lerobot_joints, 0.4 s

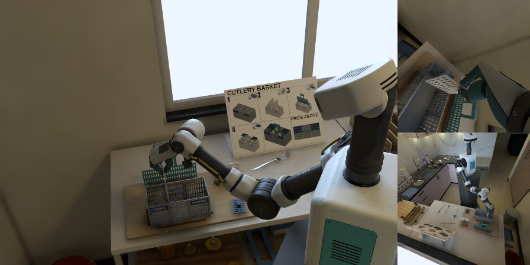R joints 39 1 82 7 -78 -36, 646 -233 207, 21 -26 -94, 85 52 5, 0, tips 14 37 124, 23 49 125, 6 52 125, -10 43 56, -22 41 51. Torso joints 458. Base. Camera -45 681 1129, 42 -72 -56, -89 -46 -7
{"j1.pos": 39.5, "j2.pos": 0.6, "j3.pos": 82.3, "j4.pos": 6.9, "j5.pos": -78.3, "j6.pos": -36.5, "grip.pos": 0, "thumb_x.pos": 14.4, "thumb_y.pos": 37.1, "thumb_z.pos": 124.4, "index_x.pos": 23.0, "index_y.pos": 48.8, "index_z.pos": 125.1, "middle_x.pos": 5.6, "middle_y.pos": 51.5, "middle_z.pos": 124.8, "ring_x.pos": -10.0, "ring_y.pos": 42.6, "ring_z.pos": 56.2, "little_x.pos": -21.7, "little_y.pos": 41.3, "little_z.pos": 51.0, "t1.pos": 458.3, "forward.pos": 0.0, "left.pos": 0.0, "turn_left.pos": 0.0}

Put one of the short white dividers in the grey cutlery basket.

{"j1.pos": 39.0, "j2.pos": 1.1, "j3.pos": 82.0, "j4.pos": 8.1, "j5.pos": -77.6, "j6.pos": -35.8, "grip.pos": 0, "thumb_x.pos": 17.5, "thumb_y.pos": 56.0, "thumb_z.pos": 117.5, "index_x.pos": 22.1, "index_y.pos": 44.1, "index_z.pos": 123.1, "middle_x.pos": 5.7, "middle_y.pos": 46.6, "middle_z.pos": 122.1, "ring_x.pos": -10.3, "ring_y.pos": 41.9, "ring_z.pos": 56.4, "little_x.pos": -21.3, "little_y.pos": 41.3, "little_z.pos": 50.9, "t1.pos": 458.3, "forward.pos": 0.0, "left.pos": 0.0, "turn_left.pos": 0.0}
